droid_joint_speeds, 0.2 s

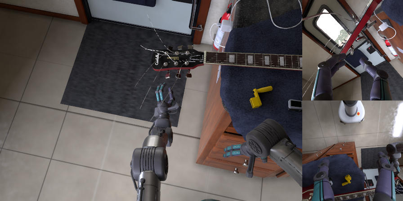R joints 145 -1 47 81 -25 -74 -42, 326 -6 1111, 0 0 -100, 0 100 0, 83, tips 0 -50 96, 8 49 97, -8 49 97. L joints 90 11 10 63 -5 61 34, 555 236 927, 99 11 -1, 6 -66 -74, 25, tips 0 19 96, 8 -17 97, -8 -17 97. Torso joints 353. Camera 88 185 1961, 37 8 -93, 21 -98 0

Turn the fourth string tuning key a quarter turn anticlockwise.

[0.00, 0.00, 0.00, 0.00, 0.00, 0.00, 0.00, 0.00, 0.000, 0.000, 0.000, 0.000, 0.000, 0.000, 0.000, 0.000, 0.000, 0.31, 0.09, -0.04, 1.02, -0.01, 0.71, -0.09, 0.60, 0.000, 0.000, 0.000, 0.000, 0.000, 0.000, 0.000, 0.000, 0.000, 0.000]
